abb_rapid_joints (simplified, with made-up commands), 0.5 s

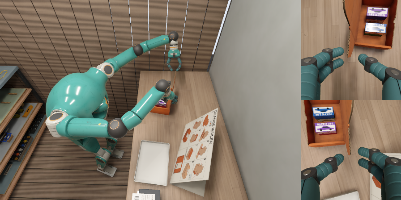R joints 120 23 -63 63 -84 79 -117, 554 166 233, 12 43 -90, 99 4 15, 25, tips 0 -22 145, 12 21 146, -12 21 146. L joints 60 87 -6 70 -77 104 -164, 510 490 229, 22 -39 -89, -97 -21 -14, 26, tips 0 22 145, 12 -21 146, -12 -21 146. Torso joints 420. Base. Camera 668 -524 1030, -22 62 -75, 95 32 -1
T_ROB_R: MoveAbsJ [120.2,23.0,-62.6,63.2,-84.1,78.5,-117.0], v10, fine, tool0;
T_ROB_R: g_MoveTo 25.3;
T_ROB_R: Set_thumb [0.0,-21.6,145.2];
T_ROB_R: Set_index [11.5,20.7,146.1];
T_ROB_R: Set_middle [-11.5,20.9,146.4];
T_ROB_L: MoveAbsJ [60.5,86.7,-6.3,70.5,-76.6,104.3,-164.1], v10, fine, tool0;
T_ROB_L: g_MoveTo 25.8;
T_ROB_L: Set_thumb [0.0,22.1,145.1];
T_ROB_L: Set_index [11.5,-20.7,146.3];
T_ROB_L: Set_middle [-11.5,-20.9,146.3];
Set_torso [419.9];
Set_base [0.0,0.0,0.0];

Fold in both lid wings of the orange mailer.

T_ROB_R: MoveAbsJ [117.6,20.8,-65.1,64.9,-87.8,74.0,-112.7], v100, fine, tool0;
T_ROB_R: g_MoveTo 25.8;
T_ROB_R: Set_thumb [0.0,-21.8,145.3];
T_ROB_R: Set_index [11.5,21.0,146.2];
T_ROB_R: Set_middle [-11.5,21.2,146.4];
T_ROB_L: MoveAbsJ [55.6,84.5,-6.0,73.7,-77.0,99.5,-164.8], v100, fine, tool0;
T_ROB_L: g_MoveTo 26.4;
T_ROB_L: Set_thumb [0.0,22.4,145.2];
T_ROB_L: Set_index [11.5,-21.1,146.4];
T_ROB_L: Set_middle [-11.5,-21.3,146.4];
Set_base [0.2,0.1,0.0];
